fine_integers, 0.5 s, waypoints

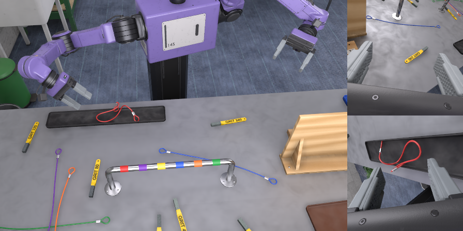R 317 -488 109, 33 62 -72, -17 -71 -69, 66. L 505 268 228, 50 -78 -39, -80 -58 13, 94. Camera 1198 -427 955, -62 22 -76, 34 94 -1
31749,-48836,10928,-23652,3657,-3205,6563,50547,26761,22750,20153,-9171,12303,9400

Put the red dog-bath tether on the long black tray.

30983,-50276,14670,-23992,3614,-3037,6563,50554,26771,22744,20141,-9193,12284,9400
